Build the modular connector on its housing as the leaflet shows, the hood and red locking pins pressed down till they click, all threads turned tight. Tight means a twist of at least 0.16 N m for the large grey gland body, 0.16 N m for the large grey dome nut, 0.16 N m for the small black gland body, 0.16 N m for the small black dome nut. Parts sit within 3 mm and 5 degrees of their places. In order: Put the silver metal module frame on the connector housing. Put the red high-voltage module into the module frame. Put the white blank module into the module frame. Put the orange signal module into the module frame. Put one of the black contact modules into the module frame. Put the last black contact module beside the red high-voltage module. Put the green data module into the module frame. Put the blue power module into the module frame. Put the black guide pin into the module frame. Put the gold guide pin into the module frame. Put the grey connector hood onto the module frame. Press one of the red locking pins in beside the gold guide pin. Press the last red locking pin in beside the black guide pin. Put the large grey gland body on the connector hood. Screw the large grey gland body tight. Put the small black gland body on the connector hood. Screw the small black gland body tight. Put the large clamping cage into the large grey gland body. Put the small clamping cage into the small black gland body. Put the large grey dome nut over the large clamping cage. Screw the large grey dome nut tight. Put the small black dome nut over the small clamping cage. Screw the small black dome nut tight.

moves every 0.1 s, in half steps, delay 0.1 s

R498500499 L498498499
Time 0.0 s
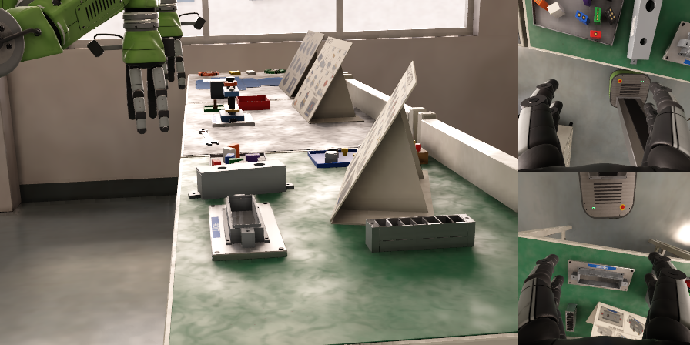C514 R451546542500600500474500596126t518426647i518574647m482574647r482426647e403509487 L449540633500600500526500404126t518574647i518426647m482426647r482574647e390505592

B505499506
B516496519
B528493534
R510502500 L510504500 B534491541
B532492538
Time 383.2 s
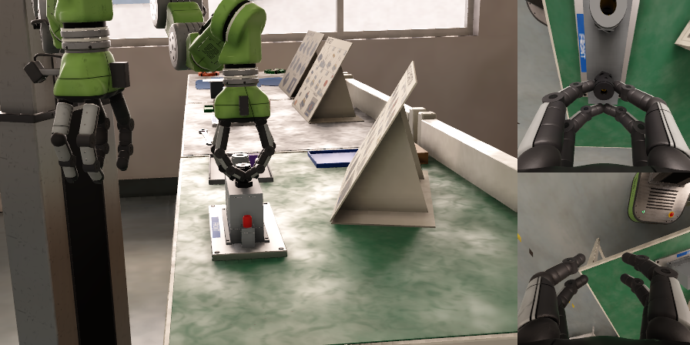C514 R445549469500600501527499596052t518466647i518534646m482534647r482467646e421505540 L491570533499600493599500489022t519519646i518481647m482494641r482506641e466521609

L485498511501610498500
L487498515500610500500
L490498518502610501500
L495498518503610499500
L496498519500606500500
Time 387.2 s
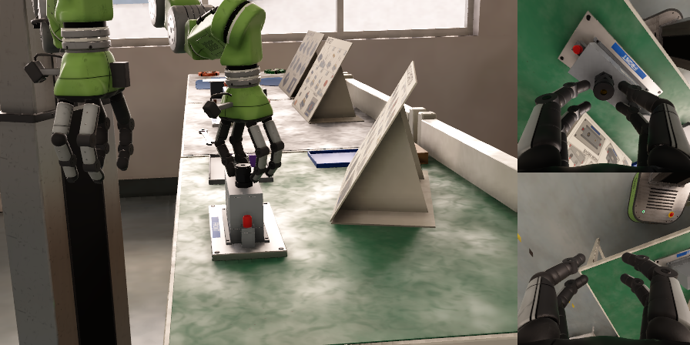C514 R445549469500600501527499596052t518466647i518534646m482534647r482467646e421505540 L493570541504600506416500554040t519528646i518472647m482472647r482528647e466511610

L484500506500392500500
L483500503500396500500
L487498501500410500500
L490498500500430500500
L494498501500460500500
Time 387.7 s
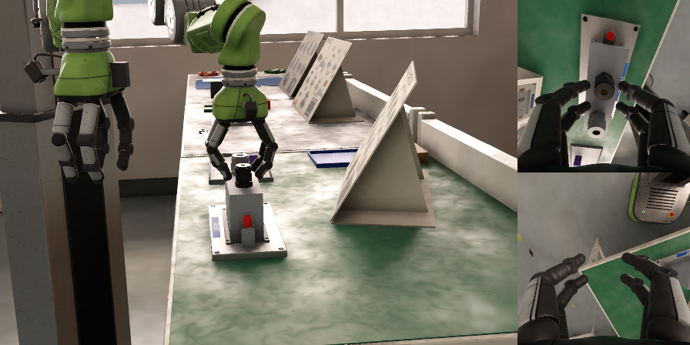C514 R445549469500600501527499596052t518466647i518534646m482534647r482467646e421504540 L490570541498600507406500465040t519528646i518472647m482472647r482528647e466506610

L496498502
hold
hold
Lt500498501i500503500m500503500r500496500
Lt500493501i500509500m500508500r500491500
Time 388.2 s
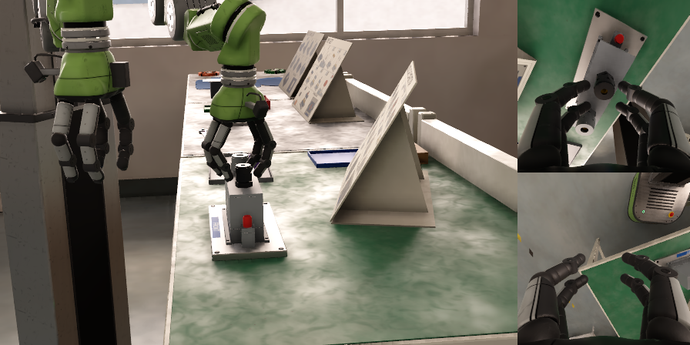C514 R445549469500600501527499596052t518466647i518534646m482534647r482467646e421504540 L489570541497600507411500455039t519527646i518473647m482473647r482527647e466505610

Lt500489500i500512500m500512500r500487500
Lt500488500i500512500m500512500r500492500
Lt500495498i500507497m500506498r500493497
Lt500489495i500516493m500512494r500486493
Lt500483492i500525488m500518491r500479490
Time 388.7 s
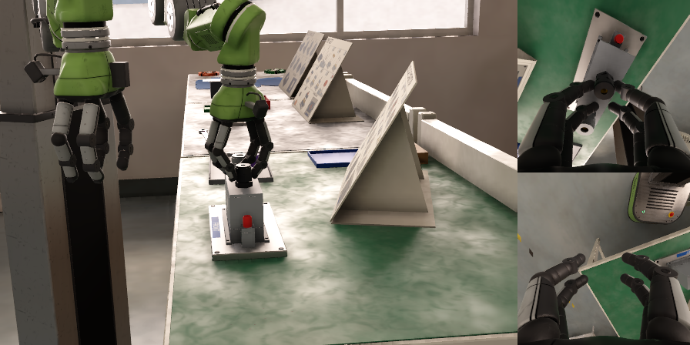C514 R445549469500600501527499596052t518466647i518534646m482534647r482467646e421504540 L489570541497600507411500455024t519520647i518480647m482488644r482511644e466505610

Lr500484492
L501498503498504499500t500481493i500526489m500512495r500488495
L503498502498526499500
L507498505500554500500
L512498503500582500500
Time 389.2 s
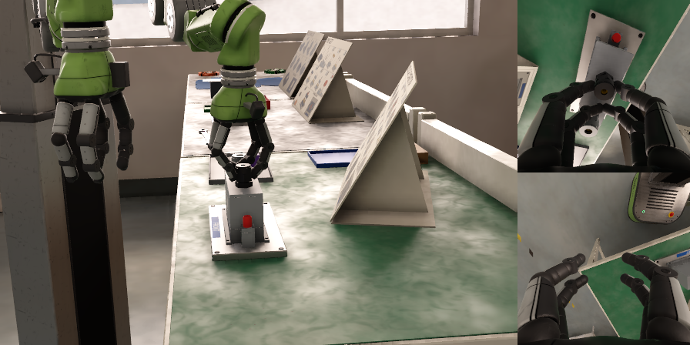C514 R445549469500600501527499596052t518466647i518534646m482534647r482467646e421504540 L490570542498600507403500474022t519519647i518481646m482493642r482504642e466506610

L513498502500600500500e501522498
Re501504498 L514498500500606500500e501526498
L512498496500608500500
L512498493500610500500
L508498491498610499500
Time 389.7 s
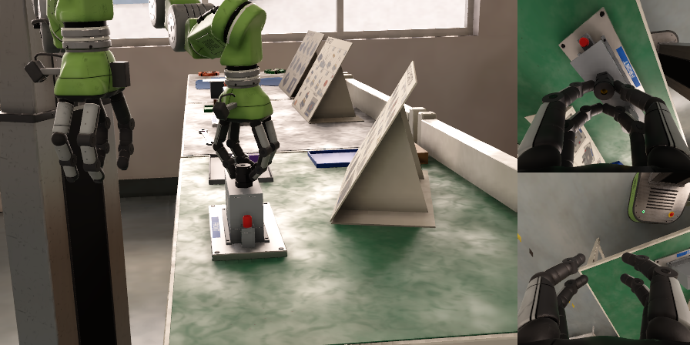C514 R445549469500600501527499596052t518466647i518534646m482534647r482467646e421505540 L494570541504600506425500566022t519519647i518481647m482493642r482504642e466512610

L507498490498608499500
L503498488500608500500
L502498487500608500500
L497498486500610500500
L493498488500610500500
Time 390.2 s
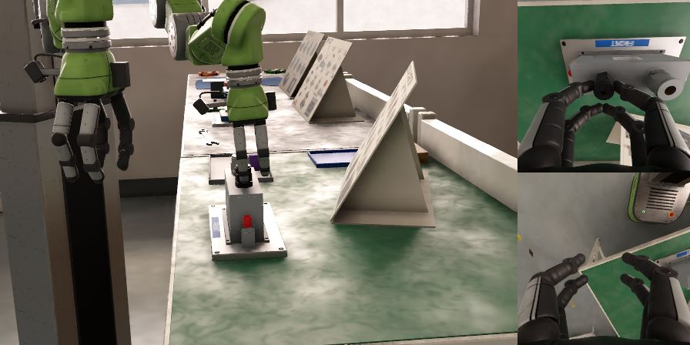C514 R445549469500600501527499596052t518466647i518534646m482534647r482467646e421505540 L496570536507600499517500599022t519519647i518481647m482493642r482504642e466516610

Re501498498 L491498489500610500500e501520498
L488498492500610500500e502518497
Re501500498 L487498494500608500500e501514498
L485498497500608500500
L483498500500608500500
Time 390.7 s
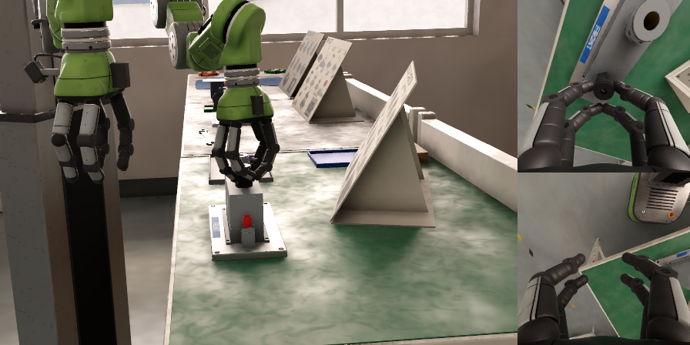C514 R445549469500600501527499596052t518466647i518534646m482534647r482467646e421505540 L493570533503600494593500537022t519519647i518481647m482493642r482504642e466520609

L483498503502610501500
L484498506502606501500
L487498508500590500500
L489498509500572500500
L492498509500558500500
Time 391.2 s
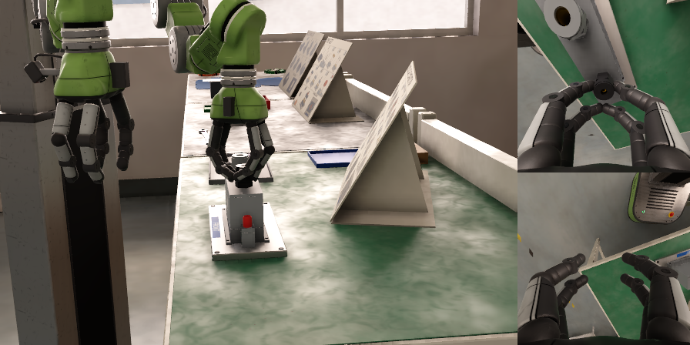C514 R445549469500600501527499596052t518466647i518534646m482534647r482467646e421505540 L489570533497600494587500452022t519519647i518481647m482493642r482504642e466522609

L494498508500552500500
L496498509500548500500
L496498509500546500500
L496498509502546501500
L498498511503546499500
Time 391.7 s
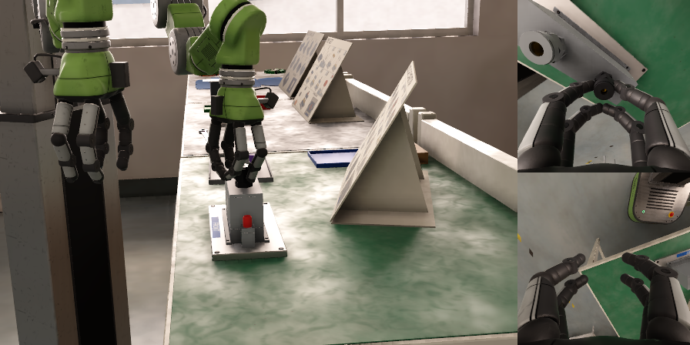C514 R445549469500600501527499596052t518466647i518534646m482534647r482467646e421505540 L487570534494600496557500418022t520519647i518481647m482493642r482504642e467522609

L498498511501546498500
L496498509500544500500
L497498508500534500500
L500498507500524500500
L498498506500518500500
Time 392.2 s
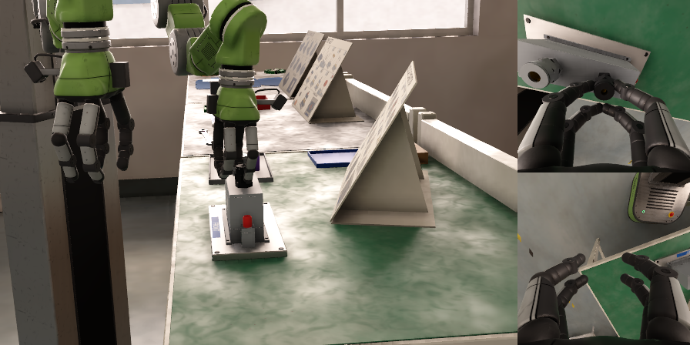C514 R445549469500600501527499596052t518466647i518534646m482534647r482467646e421505540 L487570536493600499527500404022t520519647i518481647m482493642r482504642e467523609

L497498505500516500500
L495498504500516500500t498482492i501526489
L495498504500514500500i501525489
L495498504500510500500i502525489
Li502525488
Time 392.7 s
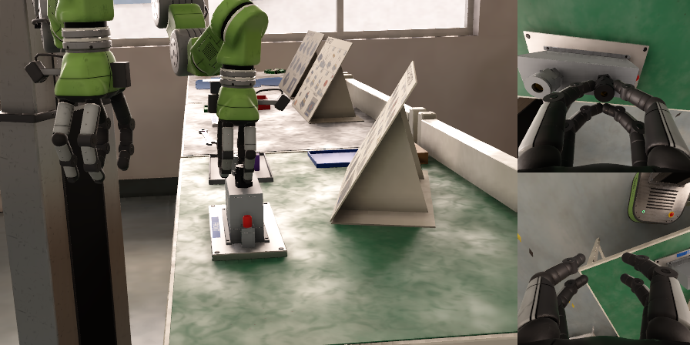C514 R445549469500600501527499596052t518466647i518534646m482534647r482467646e421505540 L487570537493600500514501401021t520519647i518481647m482493642r482504642e467523608

Li502525488
Li502525489
Li502525489
Li502525489
Li502525489
Li502525489
L498498503500500500500i503525489
Li503525489
Li503525489
Li503525489
Lt499484493i503521491m500510495r500491495
L494498501500502500500t499493498i501509497m500504498r500496498
L492498502497504501500t500501500i500499500m500499500r500501500
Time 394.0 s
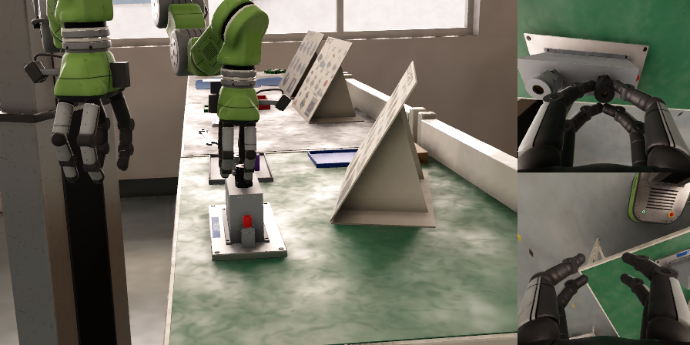C514 R445549469500600501527499596052t518466647i518534646m482534647r482467646e421505540 L488570537493600500514501401022t520519647i518481646m482493642r482505642e467523608

Lm500498500r500502500
L493500503500498500500t500502500i500499500m500498500r500502500
Lt500501500i500499500m500498500r500502500
L499498502t500503500i500496500m500495501r500505501
L501484503t499510499i500490500m500485503r500517503
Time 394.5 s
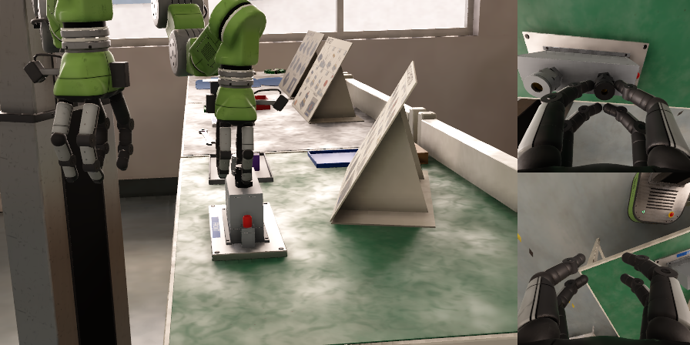C514 R445549469500600501527499596052t518466647i518534646m482534647r482467646e421505540 L487570536493600499513500401029t520523647i518478647m482489643r482508643e466523609

L499466504t499512499i500488499m500480503r500522503
L500458510t499507500i500492500m500483503r500519503
L501460520m500490501
L503464548501500496500m500495500r500505501
L506464579502500494500r500503500
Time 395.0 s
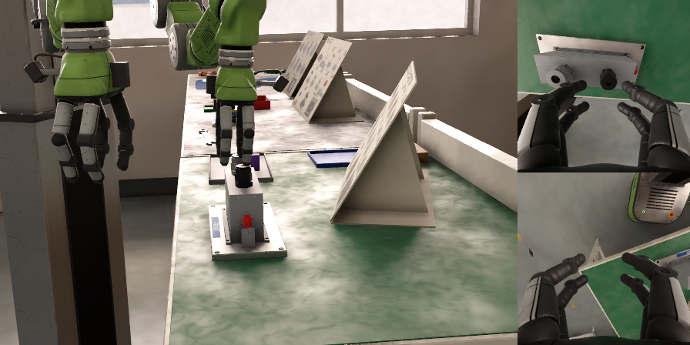C514 R445549469500600501527499596052t518466647i518534646m482534647r482467646e421505540 L487560541495600499514500401050t519533647i518467647m482469646r482531646e466520612

L510466599502500494500
L511470604502500494500r500501500
L507476585
L504484558504500498500
L504492534
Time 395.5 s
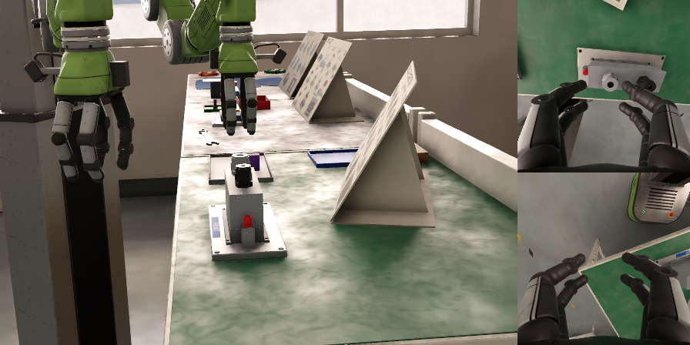C514 R445549469500600501527499596052t518466647i518534646m482534647r482467646e421505540 L489553564500600499514499401050t519533647i518467647m482467646r482533646e461518630

L502496518
hold
Le494460515
hold
L499498504
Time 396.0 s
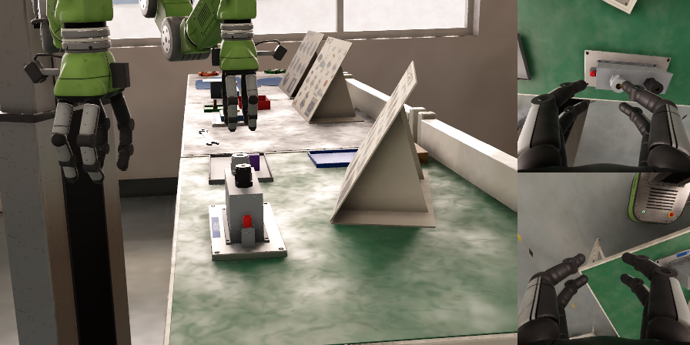C514 R445549469500600501527499596052t518466647i518534646m482534647r482467646e421505540 L490552566500600500514500401050t519533647i518467647m482467646r482533646e460517632

hold
hold
hold
hold
hold
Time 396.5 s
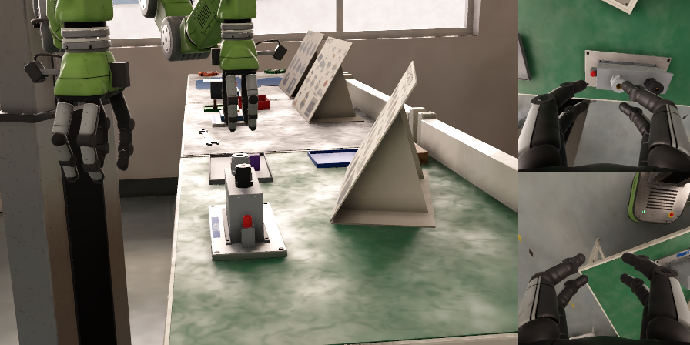C514 R445549469500600501527499596052t518466647i518534646m482534647r482467646e421505540 L490552566500600500514500401050t519533647i518467647m482467646r482533646e460517632

hold
hold
hold
hold
hold
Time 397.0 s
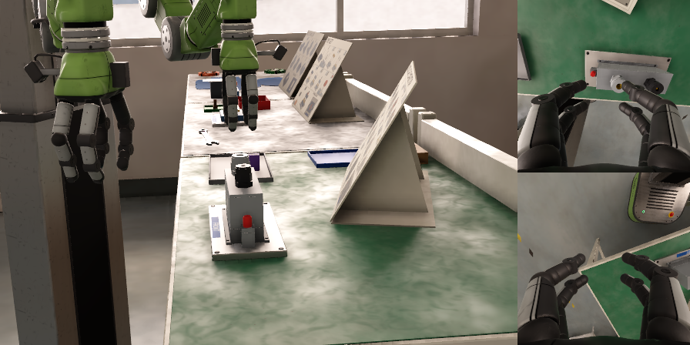C514 R445549469500600501527499596052t518466647i518534646m482534647r482467646e421505540 L490552566500600500514500401050t519533647i518467647m482467646r482533646e460517632

done
